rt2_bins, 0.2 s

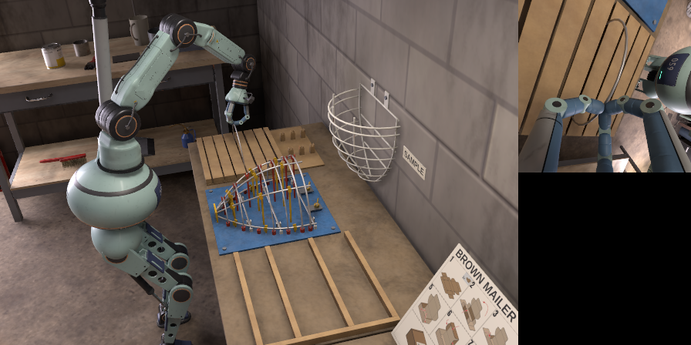R 389 190 934, -32 -32 -89, -95 12 30, 2, tips 0 -10 132, 7 5 132, -7 4 132. Base. Camera 180 -1699 1871, 13 84 -53, 98 -20 -7

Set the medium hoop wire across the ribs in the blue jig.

0 128 128 143 128 127 127 255 128 128 128 128 128 128 128 128 128 128 128 128
